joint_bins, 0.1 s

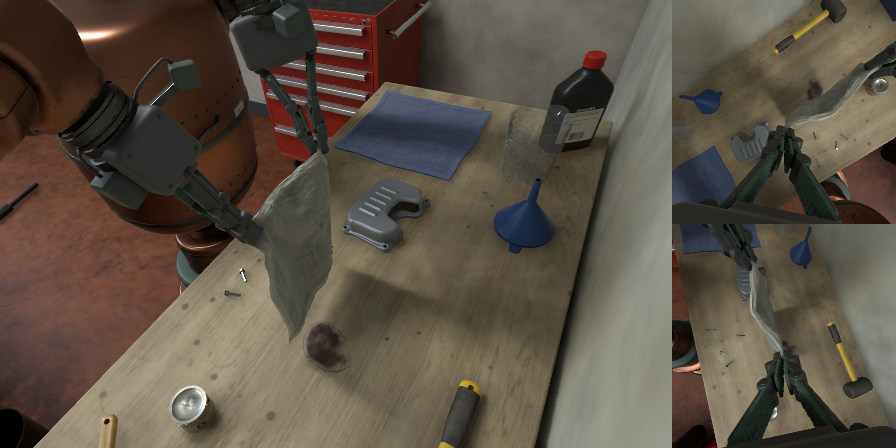R joints 137 98 -125 109 -58 65 121, 499 -302 1193, 28 30 -91, 96 -14 25, 2. L joints 110 29 -66 84 -87 94 27, 502 -120 1199, 28 -9 -96, -78 -60 -17, 2. Torso joints 413. Camera 777 -535 1533, -37 59 -72, 89 44 -10

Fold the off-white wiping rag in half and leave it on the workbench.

130 128 130 130 124 134 130 0 127 128 130 131 128 127 110 0 128
